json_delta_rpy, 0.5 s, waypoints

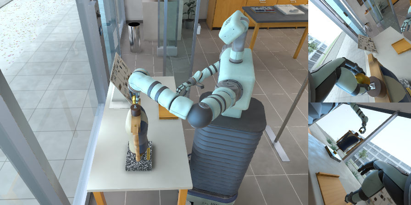R 313 -215 121, 41 49 -77, 49 59 64, 64, tips 13 1 105, 20 78 105, 5 78 105. L 470 310 451, 1 0 -100, -69 72 0, 20, tips 13 -17 105, 21 -50 106, 6 -51 106. Base. Camera 150 1110 1142, 21 -74 -64, -97 -26 -1

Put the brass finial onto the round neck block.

{"right": {"position": {"x": -0.1, "y": -0.4, "z": 0.0}, "rotation": {"roll": 0.0, "pitch": -0.1, "yaw": 0.0}, "thumb": {"thumb_x": 0.0, "thumb_y": -0.2, "thumb_z": 0.0}, "index": {"index_x": 0.0, "index_y": 0.2, "index_z": 0.0}, "middle": {"middle_x": -0.1, "middle_y": 0.6, "middle_z": 0.0}}, "left": {"position": {"x": 0.5, "y": 1.2, "z": -5.6}, "rotation": {"roll": 0.6, "pitch": -0.9, "yaw": 0.5}, "grip": 0.07, "thumb": {"thumb_x": 2.2, "thumb_y": -17.8, "thumb_z": -4.0}, "index": {"index_x": -2.2, "index_y": 9.3, "index_z": -2.9}, "middle": {"middle_x": -0.7, "middle_y": 7.0, "middle_z": -3.3}}}
